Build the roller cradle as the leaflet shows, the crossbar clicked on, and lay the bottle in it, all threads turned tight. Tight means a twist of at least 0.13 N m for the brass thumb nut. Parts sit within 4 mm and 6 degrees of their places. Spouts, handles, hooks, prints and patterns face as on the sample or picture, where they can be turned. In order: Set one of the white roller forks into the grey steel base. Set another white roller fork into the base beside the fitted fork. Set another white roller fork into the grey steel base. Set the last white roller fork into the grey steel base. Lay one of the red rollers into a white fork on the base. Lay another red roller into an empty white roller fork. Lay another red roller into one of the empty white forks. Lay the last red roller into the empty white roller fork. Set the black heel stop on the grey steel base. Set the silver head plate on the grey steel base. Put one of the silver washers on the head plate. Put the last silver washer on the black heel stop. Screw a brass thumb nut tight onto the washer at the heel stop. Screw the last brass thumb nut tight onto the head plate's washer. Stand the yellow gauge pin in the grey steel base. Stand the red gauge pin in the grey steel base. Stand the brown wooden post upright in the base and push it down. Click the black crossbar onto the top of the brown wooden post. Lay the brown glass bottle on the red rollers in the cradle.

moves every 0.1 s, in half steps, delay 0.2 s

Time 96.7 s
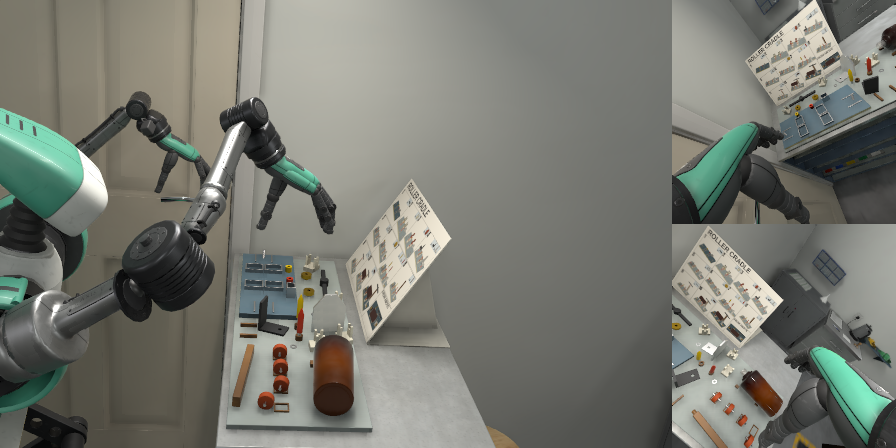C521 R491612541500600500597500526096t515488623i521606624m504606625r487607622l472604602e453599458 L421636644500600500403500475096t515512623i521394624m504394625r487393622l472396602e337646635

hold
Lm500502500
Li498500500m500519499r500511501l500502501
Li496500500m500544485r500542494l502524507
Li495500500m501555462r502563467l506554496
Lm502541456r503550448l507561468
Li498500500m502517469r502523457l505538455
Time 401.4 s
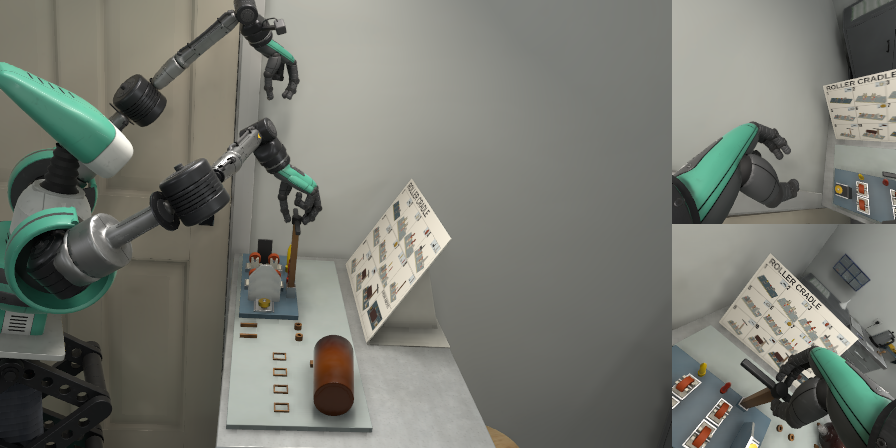C521 R490639622499600500598501520030t515524624i524569625m506569625r490542557l478541552e447598532 L472578669500600498429499430037t515479624i524427625m506427625r490460566l478461559e393587652

hold
Rr500499503l500501503
Rr500500502l500500502
hold
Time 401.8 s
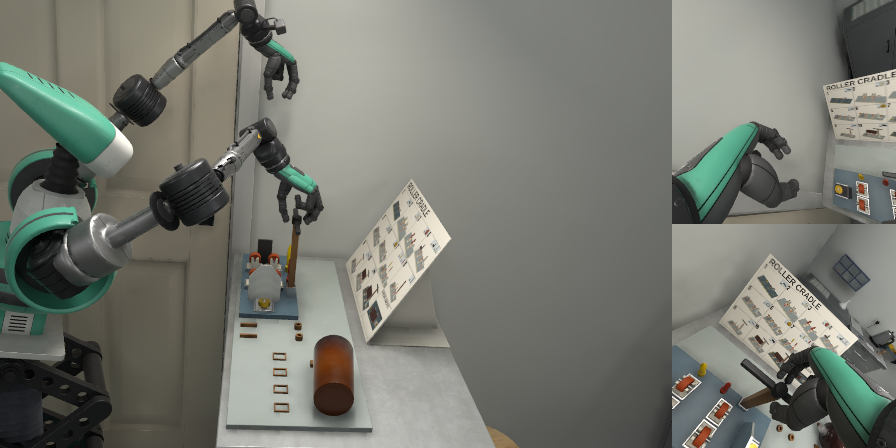C521 R490638622499600500598501520034t515523624i524571625m506571625r490541565l479539558e447598532 L472578669500600498429499430037t515479624i524427625m506427625r490460566l478461559e393587652

hold
hold
hold
hold
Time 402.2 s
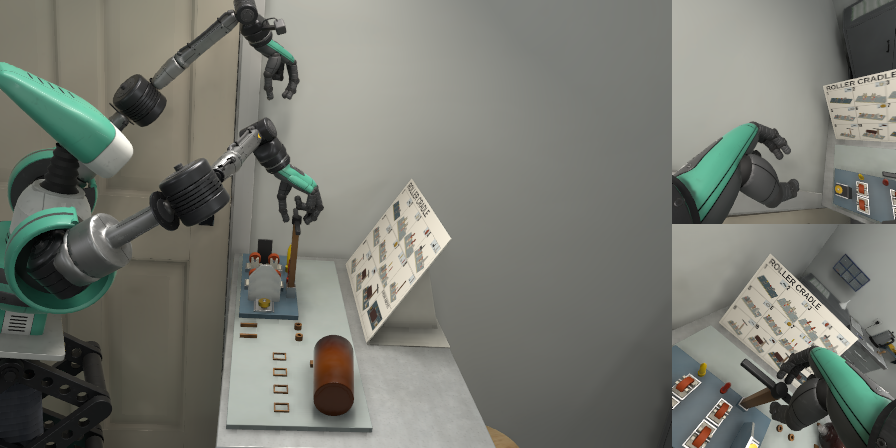C521 R490638622499600500598501520034t515523624i524571625m506571625r490541566l478539560e447598532 L472578669500600498429499430037t515479624i524427625m506427625r490460566l478461559e393587652

R500488500
R498478499
R498472501
R498474501
R498482499
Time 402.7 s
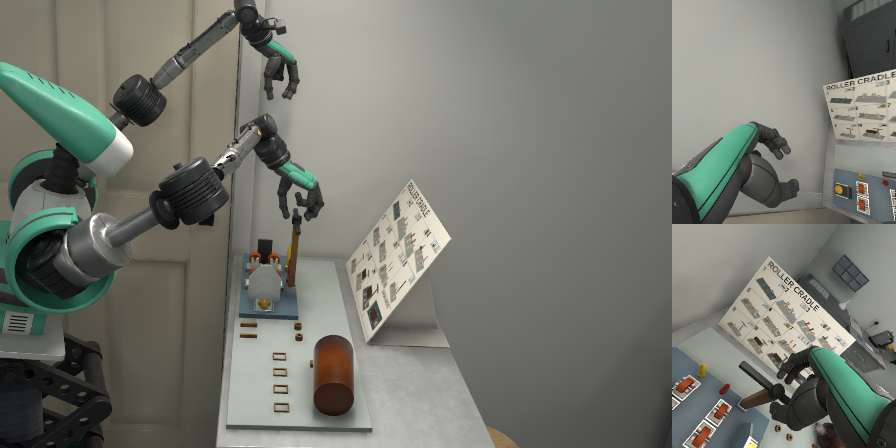C521 R490635622499600500598501520034t515523624i524571625m506571625r490541566l478539560e447597533 L472578669500600498429499430037t515479624i524427625m506427625r490460566l478461559e393587652

hold
hold
R500500500
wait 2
Rt500499500i500502500
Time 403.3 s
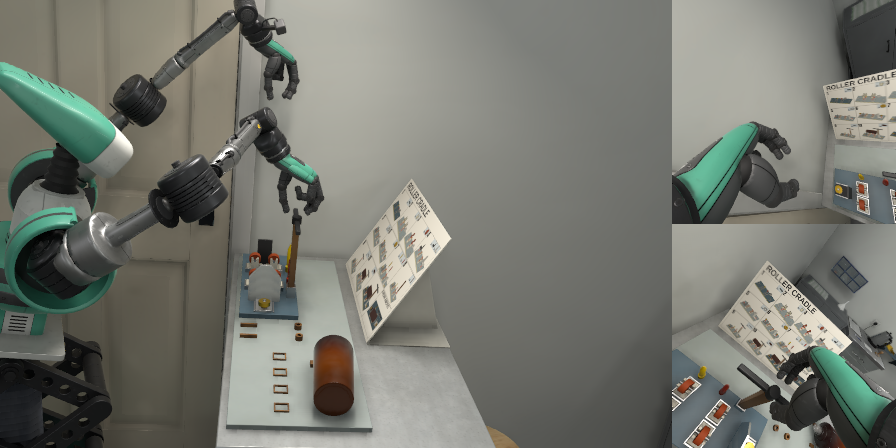C521 R490633622499600500598501520034t515523624i524571625m506571625r490541566l478539560e447597533 L472578669500600498429499430037t515479624i524427625m506427625r490460566l478461559e393587652

Rt500492501i500510502m500506501r500499505l501500501
Rt500479502i499523502m499517502r499499523l501498514
Rt500471500i497526500m498528501r496527550l499510538
Rt500474497i497523497m498528499r496561548l494542546
Rr498560529l492562528
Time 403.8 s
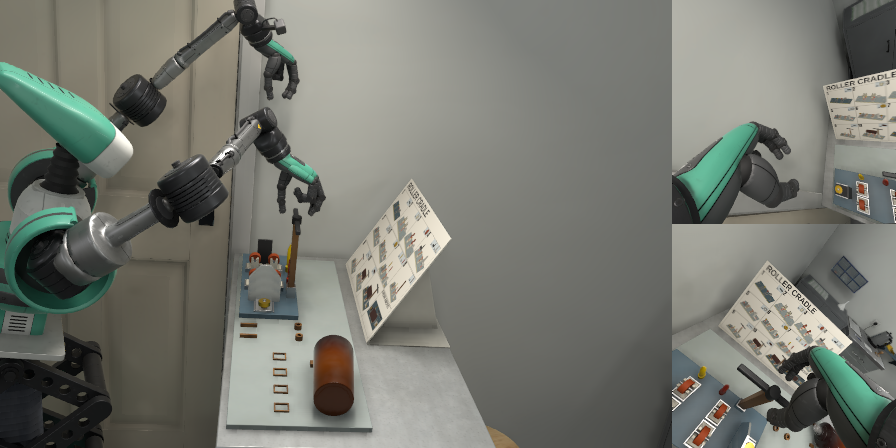C521 R490633622499600500598501520073t515503626i523593628m505588627r489541594l480537577e447597533 L472578669500600498429499430037t515479624i524427625m506427625r490460566l478461559e393587652

Rr501540505l495550505
Rr501516498l499525494
Rl500510495
R501500498t500500501i500501500m500499500r500502499l500504498
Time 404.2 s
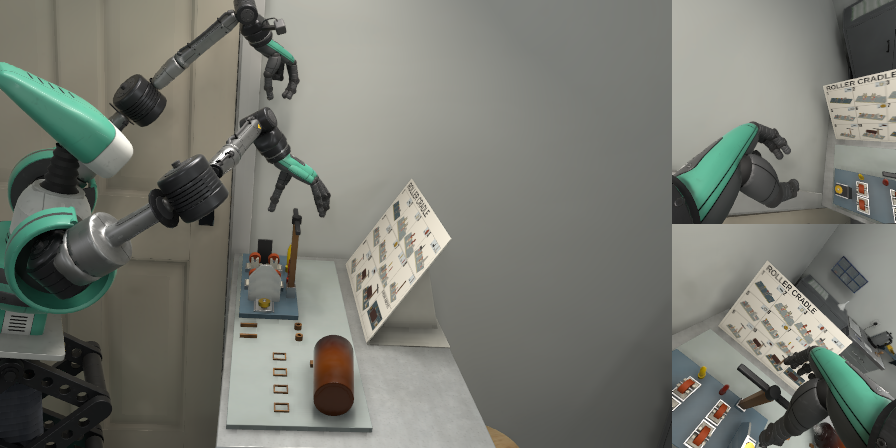C521 R490633622499600500598501520096t515488623i521603625m504606625r488604622l472599605e447597533 L472578669500600498429499430037t515479624i524427625m506427625r490460566l478461559e393587652

R503502488l500503499
R509506474499502502500i500501500
R516512448499504504500e501506457
R524518426498504506500e502510440
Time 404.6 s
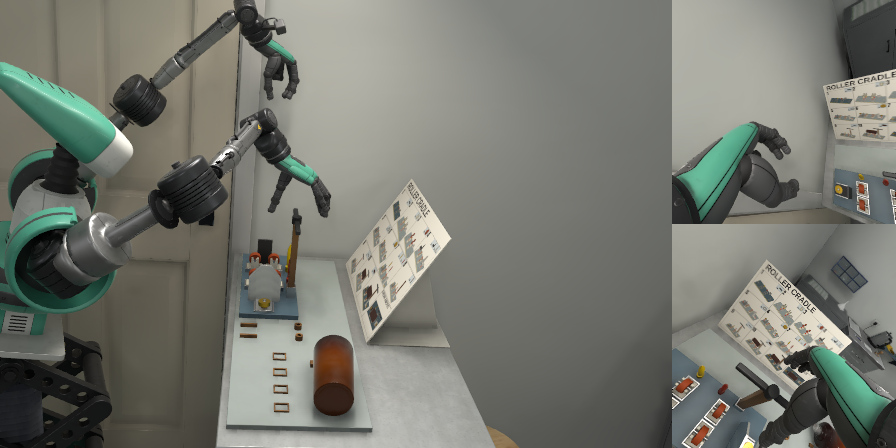C521 R491633619499600500598501520096t515488623i521604625m504605625r488606621l472603603e447598531 L472578669500600498429499430037t515479624i524427625m506427625r490460566l478461559e393587652

R530522407498506508500e502520426
R534526397499506510500e501528421
R536528392499508510500e497534420
R536528392498508508500e492534423
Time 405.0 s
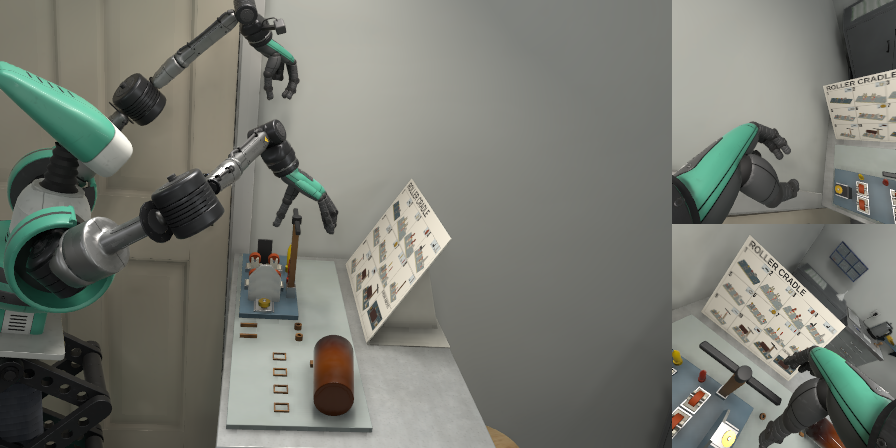C521 R496638601494600500598506516096t515489623i521603625m504605625r488606621l473602603e447601517 L472578669500600498429499430037t515479624i524427625m506427625r490460566l478461559e392587653

R536528392498506508500e490534431
R536526392497506510500e487536434 L498498499
R536526392497506510500e485536440
R536528392497508510500e484536446
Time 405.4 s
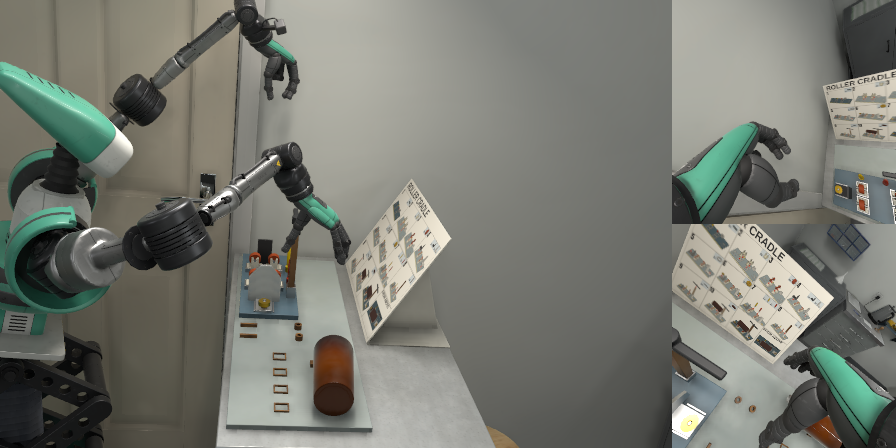C521 R503644578487599500599513511096t515489623i521603625m504605625r488606621l473602603e444609501 L472578669500600498429499430037t515479624i524427625m506427625r490460566l478461559e393587653

R535528394499508510500e483536450
R536530392499508510500e483536456
R536528392500506508500e482532460
R535528394498506508500
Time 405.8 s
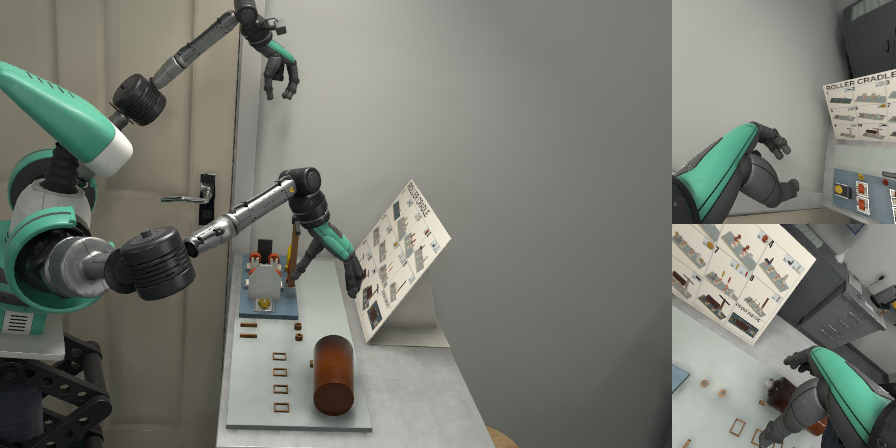C521 R510650555480598501598520506096t515489623i521603625m504605625r488606621l473602603e440617491 L472578669500600498429499430037t515479624i524427625m506427625r490460566l478461559e392587653

R530534407498506508500
R524540426498506506500
R514538458
R507530483
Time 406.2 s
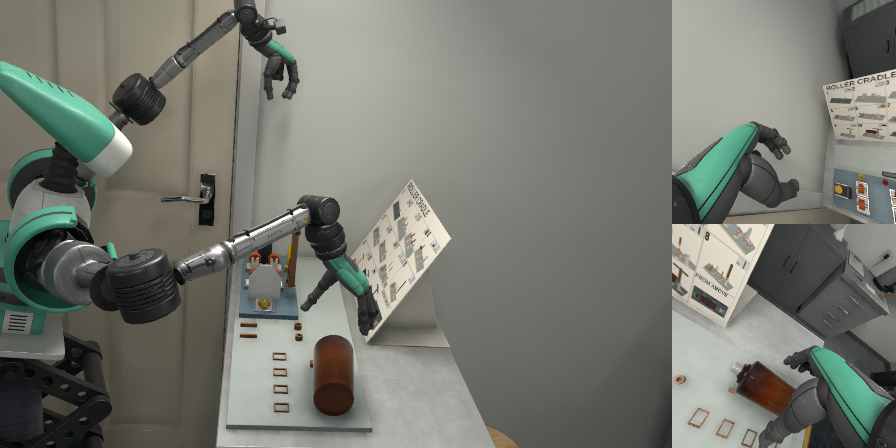C521 R516657536474597501597525502096t515489623i521603625m504605625r488606621l473602603e437623485 L472578669500600498429499430037t515479624i524427625m506427625r490460566l478461559e392586653

R501518498
R499506502500500500500
hold
hold
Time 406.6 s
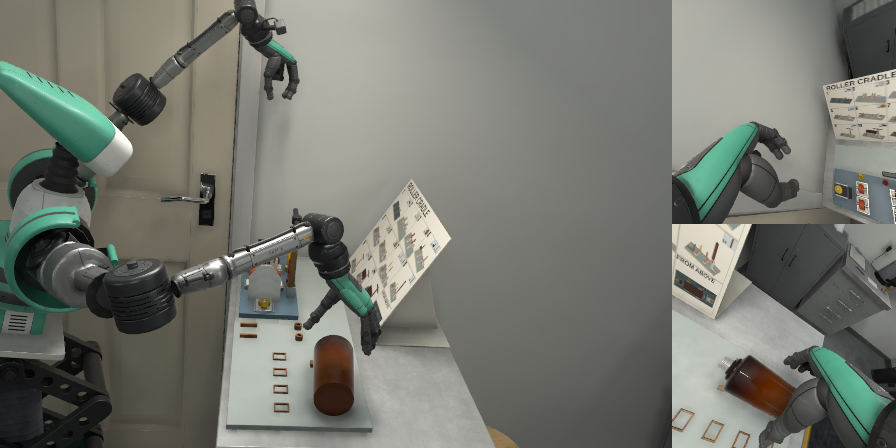C521 R516662534474597501597526501096t515489623i521603625m504605625r488606621l473602603e437625484 L472578669500600498429499430037t515479624i524427625m506427625r490460566l478461559e392586653

hold
R498508499
R498518499
R500536500
R500550500
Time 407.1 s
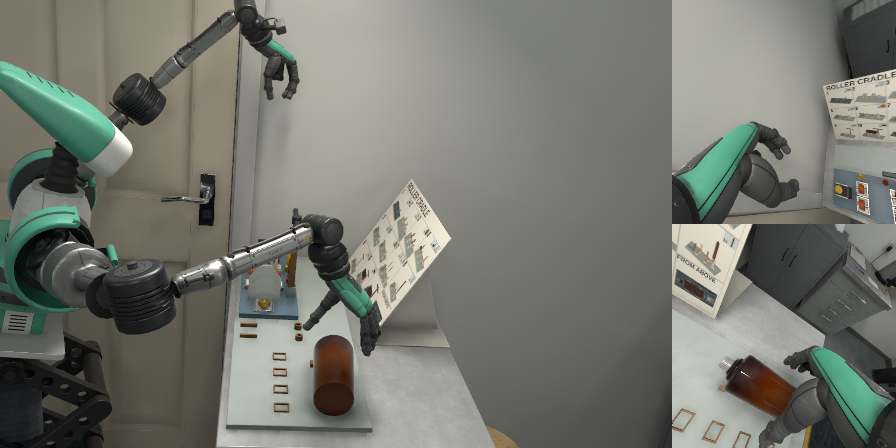C521 R516663534474597501597526501096t515489623i521603625m504605625r488606621l473602603e437626483 L472578669500600498429499430037t515479624i524427625m506427625r490460566l478461559e392586653

R500558500
R498560499
R498554499e497508497
R500548500
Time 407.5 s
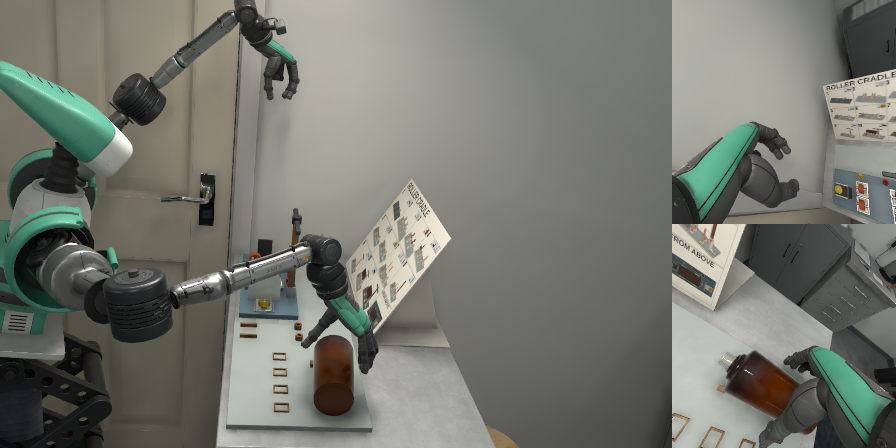C521 R516675534474597501597526501096t515489623i521603625m504605625r488606621l473602603e436629482 L472578669500600498429499430037t515479624i524427625m506427625r490460566l478461559e392586653

R500534500
R500522500
hold
hold
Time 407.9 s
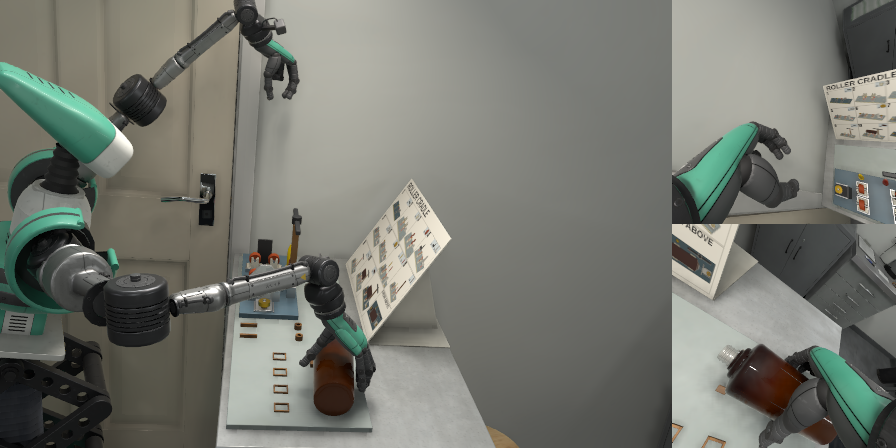C521 R516683534474597501597526501096t515489623i521603625m504605625r488606621l473602603e436630482 L472578669500600498429499430037t515479624i524427625m506427625r490460566l478461559e393587652

hold
Rt500504501i500496500m500495500r500494500l500496502
Ri500496500
Rt500505501i500498500m500495500r500494500l499495502
R498500499t500506500i500506498m500495500r500494500l499495502
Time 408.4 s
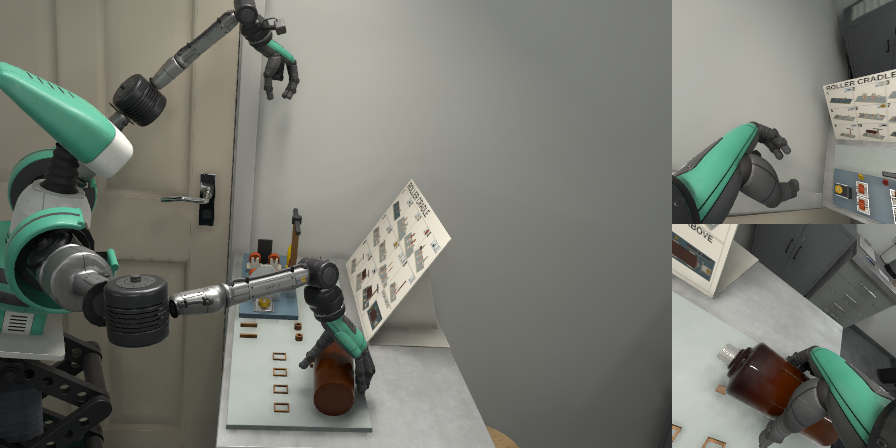C521 R516683534474597501597526501095t515491624i521599626m504602625r488602621l473599605e436630482 L472578669500600498429499430037t515479624i524427625m506427625r490460566l478461559e393587652

Rt500505500m500495500r500494500l499495502
Rt500504500m500495500r500494500l500494501
Rt500505500m500495500r500494500l500499500
Rt500505500m500495500r500494500l500501500
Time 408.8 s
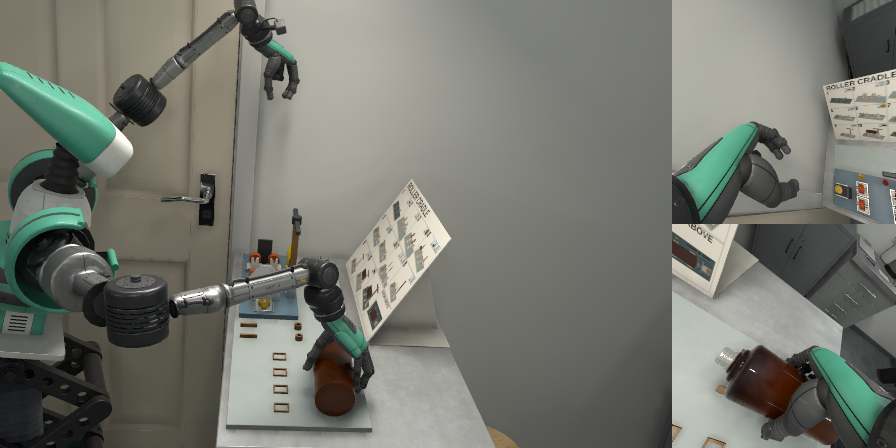C521 R516683534474597501597526501085t515498624i521600626m504596625r488595621l473591609e436630482 L472578669500600498429499430037t515479624i524427625m506427625r490460566l478461559e393587652

Rt500499500m500495500r500494500
Rt500499500m500495500r500494500
Rm500495500r500499500
Rt500509501i500499500m500498500r500503500l499503499
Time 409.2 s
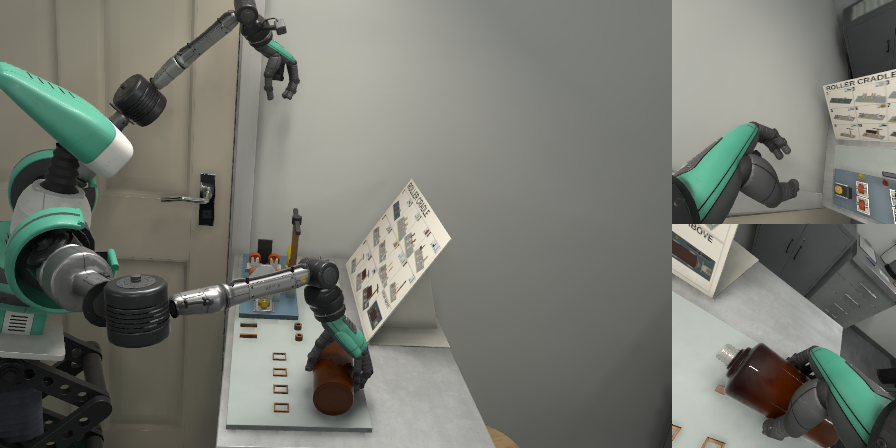C521 R516683534474597501597526501081t515499624i521600626m504590625r488589621l473590609e436630482 L472578669500600498429499430037t515479624i524427625m506427625r490460566l478461559e393587652

Rt501529499i500490502m500494499
Rt503545494i500481503m500489499
Rt504547491i500479502m500485498r500498500
Rt504547490i499478502m500483497r500493500l500497501
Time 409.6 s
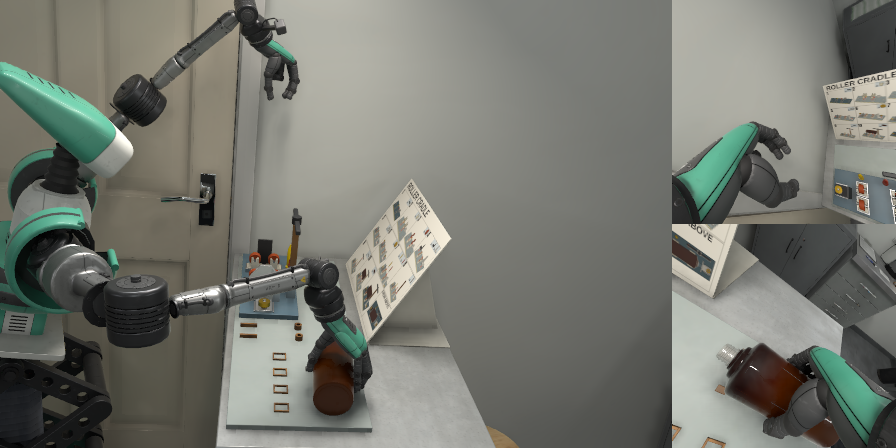C521 R516683534474597501597526501075t515504625i521597627m504589625r488592621l472593608e436630482 L472578669500600498429499430037t515479624i524427625m506427625r490460566l478461559e393587652

hold
Rr500496500
Rt504548490r500501500l500502499
R500492500
R500480500r500499500
R499458502500500500500i500480502r500495500
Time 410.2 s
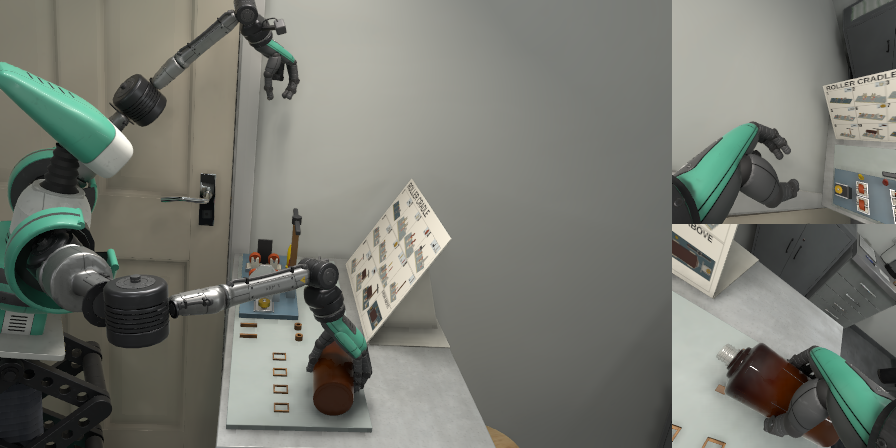C521 R516683534474597502597526501073t515504625i520595627m504588625r487591621l472592608e436630482 L472578669500600498429499430037t515479624i524427625m506427625r490460566l478461559e393587652

R497432503500498500500
R494410507500494500500m500485498r500499500
R489398511500490500500e503468511
R480402521500482500500
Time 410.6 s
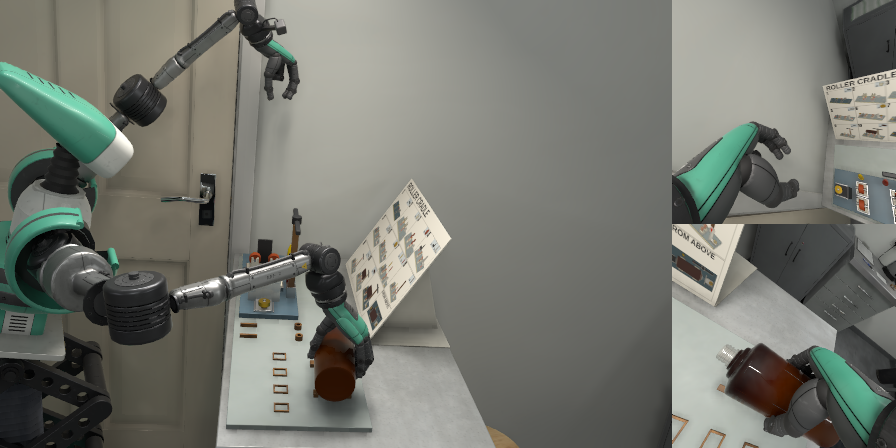C521 R516671534474597501597526503073t515504625i521595627m504588625r487589621l472592608e436628482 L473578669500600498429499430037t515479624i524427625m506427625r490460566l478461559e393587652

R469412531500472500500
R462432539500466500500
R459454543500462500500
R459474543499462502500
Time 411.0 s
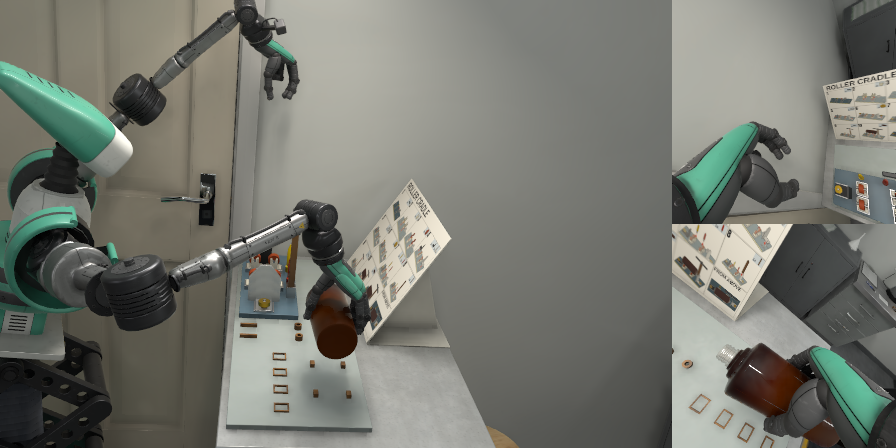C521 R510653540475597497595526520073t515504625i521595627m504588625r487590621l472592608e436623484 L472578669500600498429499430037t515479624i524427625m506427625r490460566l478461559e392587653

R457486542499462502500
R457494542500462500500
R457498542500462500500e496494499
R457498542500462500500
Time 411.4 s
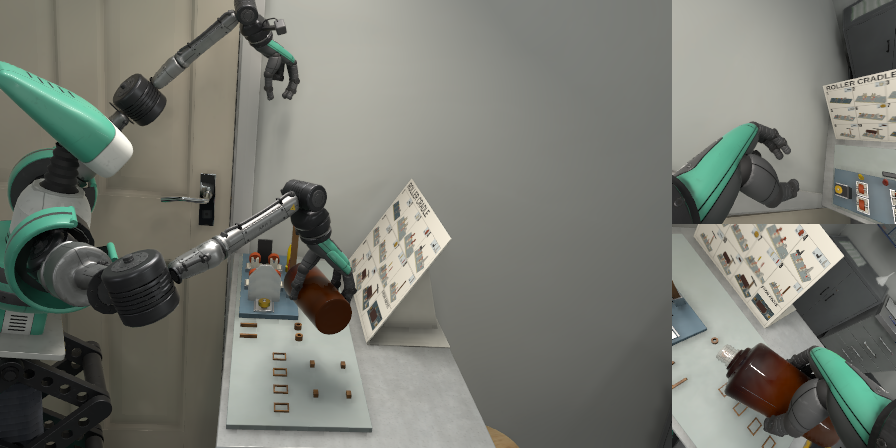C521 R502650549476597489585526545073t515504625i521595627m504588625r487590621l472592608e437622484 L472578669500600498429499430037t515479624i524427625m506427625r490460566l478461559e392587653

R457496542500460500500
R457496542502460501500
R457498542502462501500
R457498542500462500500
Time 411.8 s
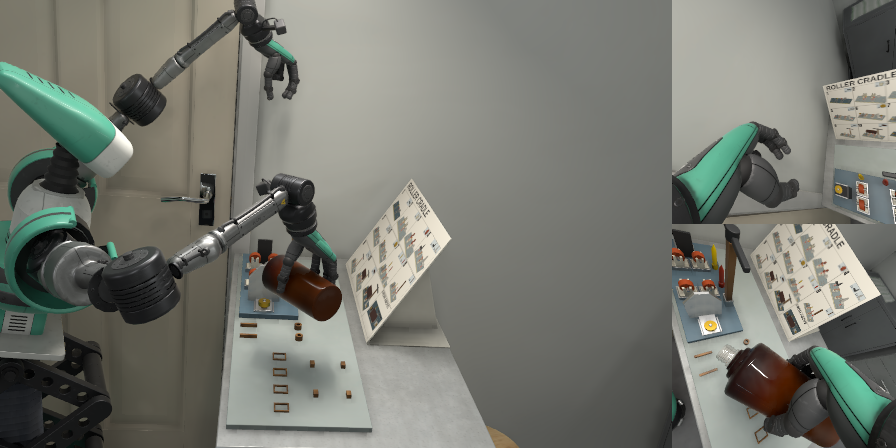C521 R494650558480597483569526568073t515504625i521595627m504588625r487590621l472592608e437621485 L472578669500600498429499430037t515479624i524427625m506427625r490460566l478461559e392587653

R457498542499462502500
R457496542500462500500
R457496542502462501500i499481502r500498501e507490512
R455496542502462501500e506486514
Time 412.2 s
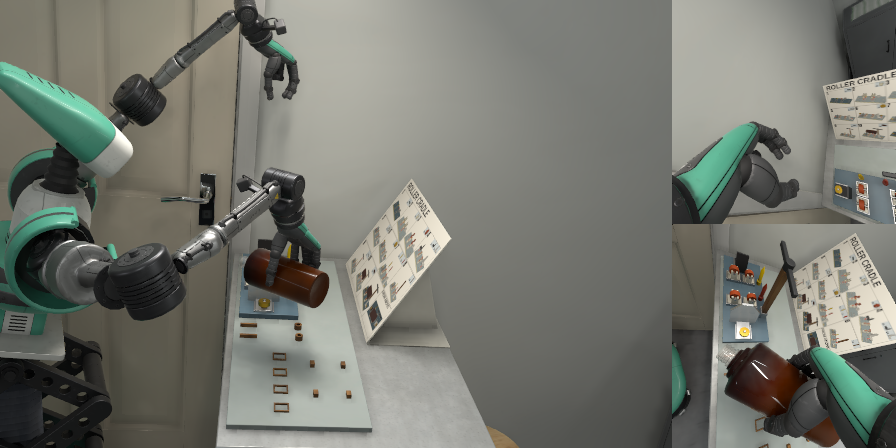C521 R485650566486596478547526584073t515504625i521595627m504588625r487590621l472592608e439620488 L472578669500600498429499430037t515479624i524427625m506427625r490460566l478461559e392587653

R456498540500462500500r500496500
R456498540500462500500r500494500
R457498542499462502500r500496500
R457498542499462502500r500499500
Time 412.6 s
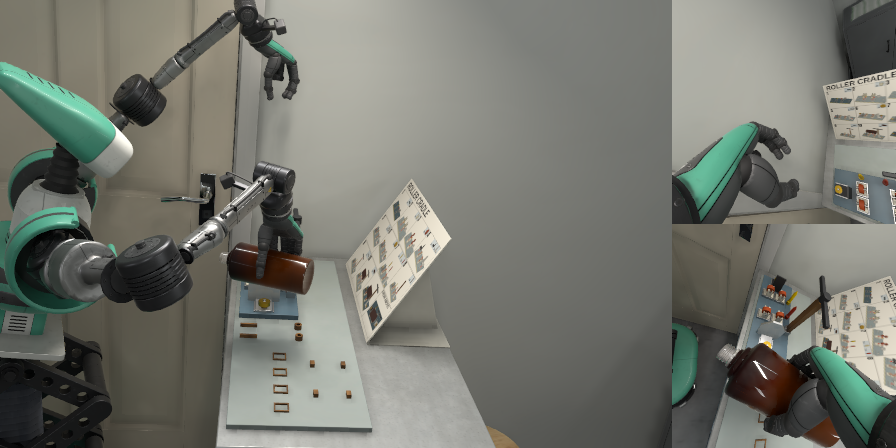C521 R477650575493597475522526594073t515504625i520595627m504588625r487589622l472592608e441618491 L472578669500600498429499430037t515479624i524427625m506427625r490460566l478461559e393587653

R457496542500462500500
R458496540502462501500e513486528
R458496540502462501500m501485498r501497500e512484530
R460498541500462500500e514486533
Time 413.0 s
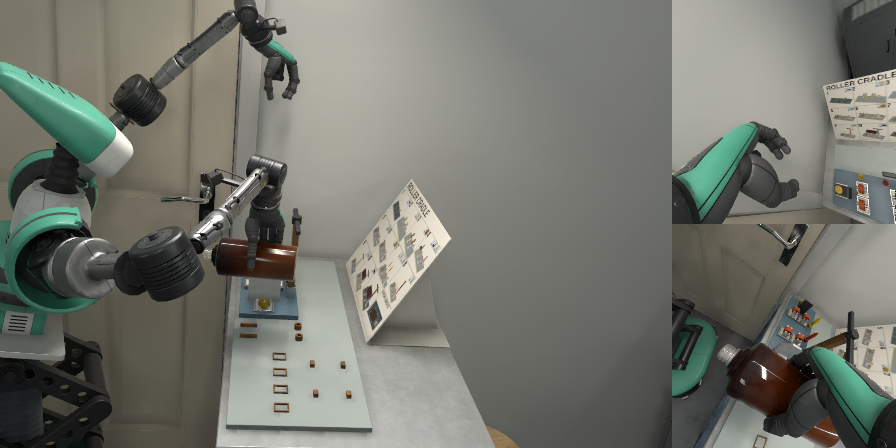C521 R468650584499596474495526596073t515504625i520595627m504588625r487590622l472592608e445615497 L472578669500600498429499430037t515479624i524427625m506427625r490460566l478461559e392587653

R462498541500462500500e517490538
R466498540500462500500e516492540
R468498541500462500500e516492542
R470498542500462500500e515492544
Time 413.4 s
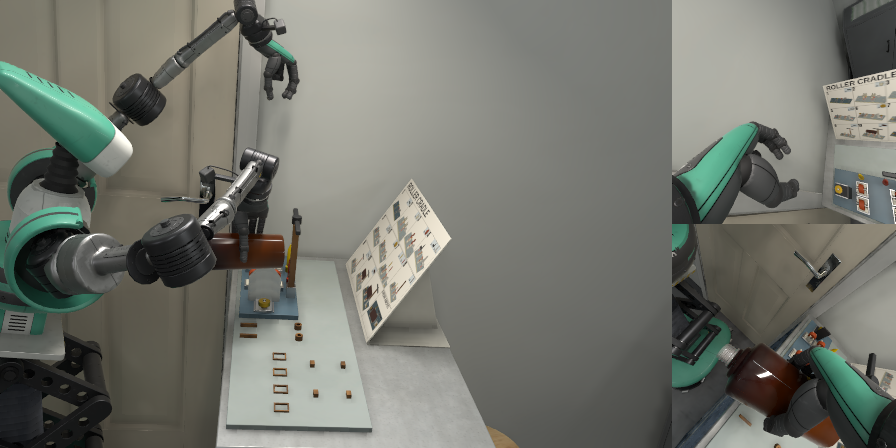C521 R461650593507596474468526591073t515504625i520595627m504588625r488590622l472592608e448613505 L472578669500600498429499430037t515479624i524427625m506427625r490460566l478461559e393587653

R472496542502462501500e515492550
R474496543500462500500e515494552
R478498542500462500500e514498554
R484498543500462500500e512498555
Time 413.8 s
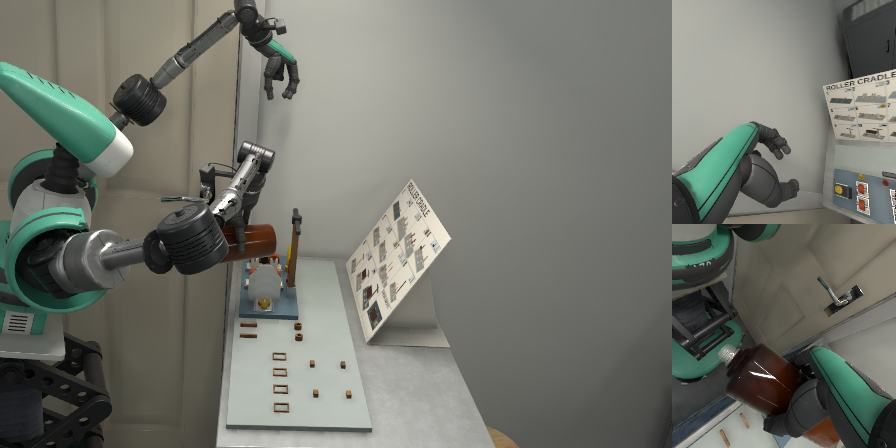C521 R456650602513596477444526579073t515504625i520595627m504588625r488590622l472592608e452611515 L472578669500600498429499430037t515479624i524427625m506427625r490460566l478461559e392587653

R488498542499462502500e509498556
R490496543500462500500e508498560
R496498545502462501500e508504562
R502498546500462500500e504504561
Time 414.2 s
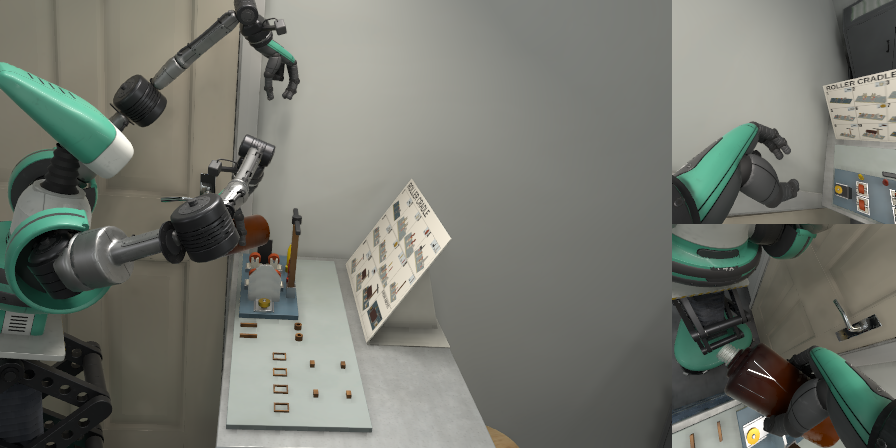C521 R454650611519596481425526560073t515504625i520595627m504588625r488590622l472592608e454611527 L473578669500600498429499430037t515479624i524427625m506427625r490460566l478461559e393587653

R511500544500462500500e502508567
R520496547500462500500e497506570
R530498548500462500500e494508575
R539496548501462498500e488506580
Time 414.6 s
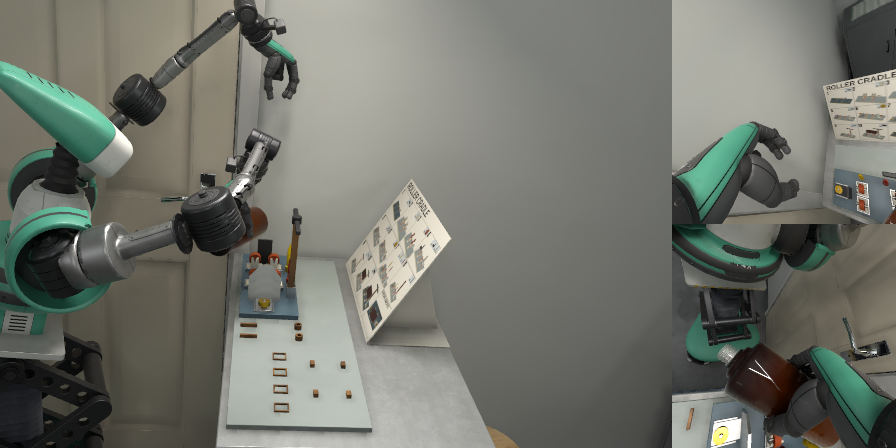C521 R456651621523597488411526537073t515504625i520595627m504588625r488590622l472592608e455612541 L472578669500600498429499430037t515479624i524427625m506427625r490460566l478461559e393587652

R543498549501462498500t503548490i499483502r500497500e483508585
R544500550501462498500e477512591
R546502550501462498500e467514597
R540516542500464500500e463520589
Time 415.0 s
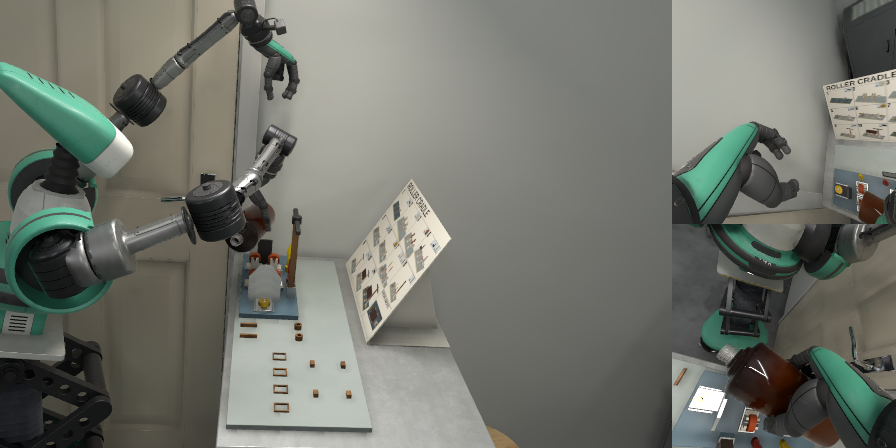C521 R466650632525597495404526511073t515504625i520595627m504589625r488590622l472592608e452615559 L472578669500600498429499430037t515479624i524427625m506427625r490460566l478461559e392587653

R532532534501472498500e470522571
R521538522501482498500e482524545
R510534509e497518518
R502522501e504506499
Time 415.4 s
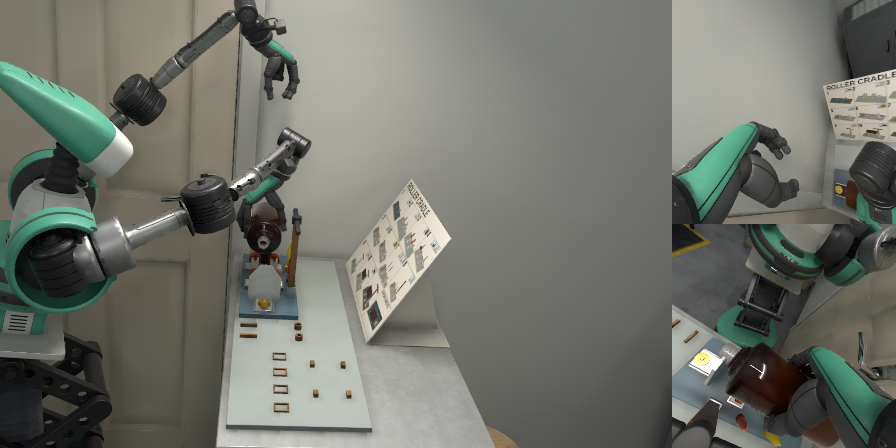C521 R473656639525597500404525491073t515504625i520595627m504589625r487590622l472592608e447619574 L472578669500600498429499430037t515479624i524427625m506427625r490460566l478461559e393587653

R501508498
R498498499501500498500
hold
hold
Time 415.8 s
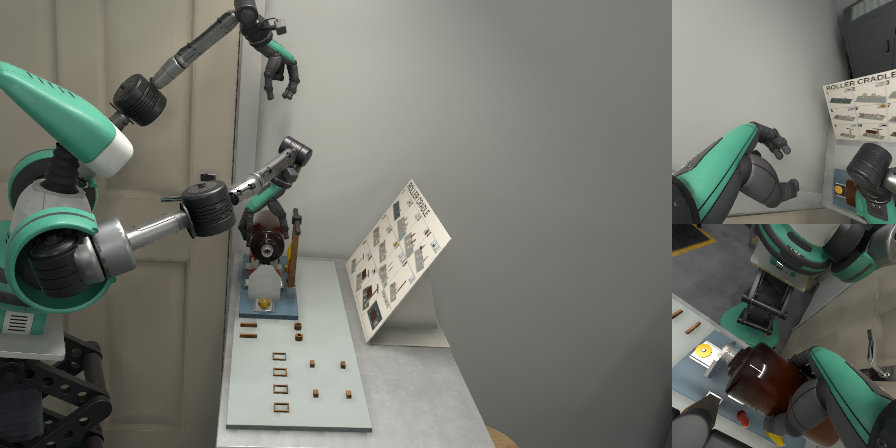C521 R473660640526597500404526491073t515504625i520595627m504589625r487590622l472592608e447620574 L472578669500600498429499430037t515479624i524427625m506427625r490460566l478461559e392587653

hold
R499498498
hold
hold
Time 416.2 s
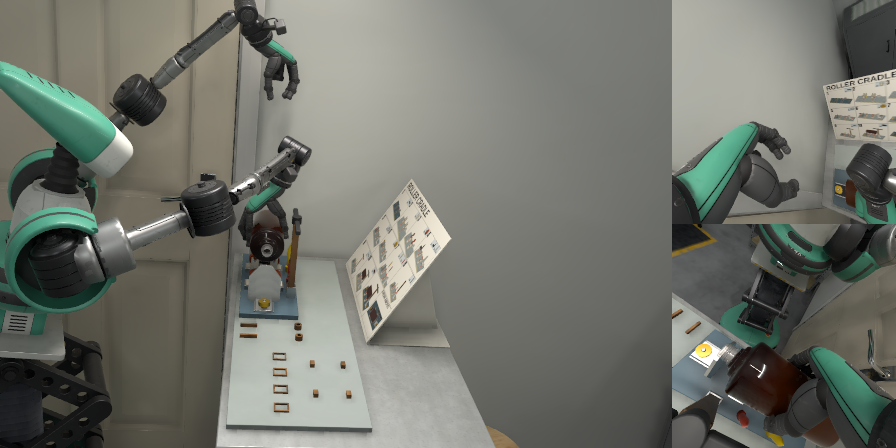C521 R473660639526596500404526490073t515504625i520595627m504589625r487590622l472592608e447620574 L472578669500600498429499430037t515479624i524427625m506427625r490460566l478461559e392587653

R498504501498498499500t502547490i500483502m500484498
R497512503
R498516501
R500516500
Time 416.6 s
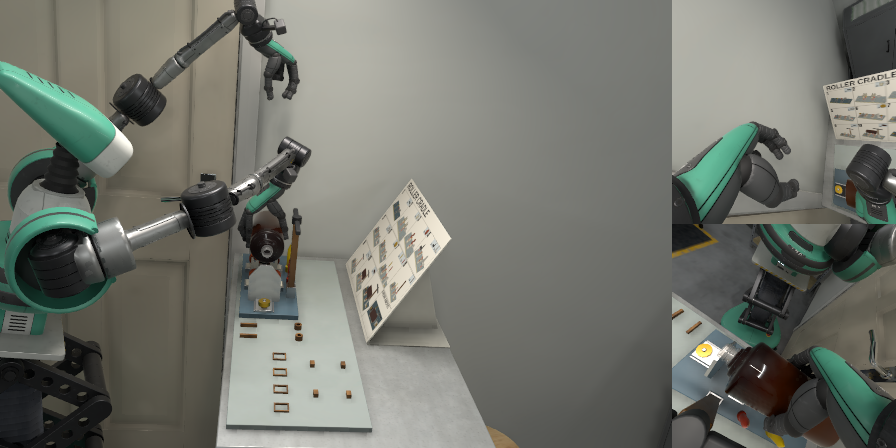C521 R473661640526596500404526489073t515504625i520595627m504589625r487590622l472592608e447621574 L472578669500600498429499430037t515479624i524427625m506427625r490460566l478461559e392587653

R500518500499498502500
R498522499
R498524499500500500500
R498524499
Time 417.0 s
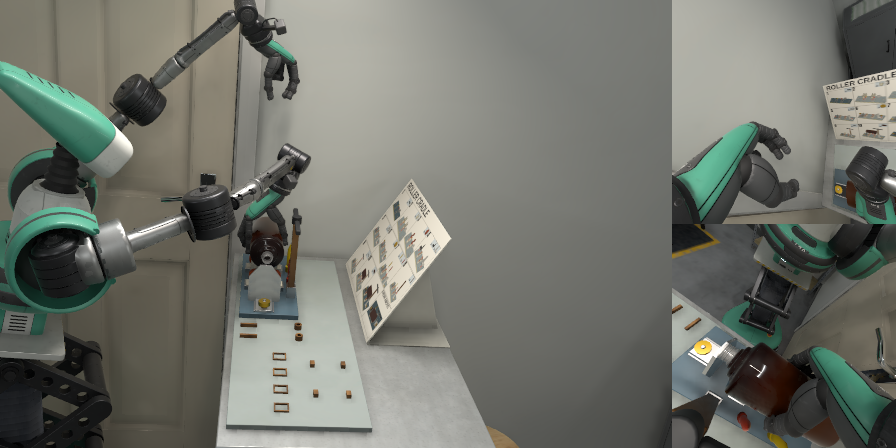C521 R473666640526597499404525488073t515504625i520595627m504589625r487590622l472592608e448623574 L472578669500600498429499430037t515479624i524427625m506427625r490460566l478461559e392587653

R498520499
R501514498
hold
R498504499
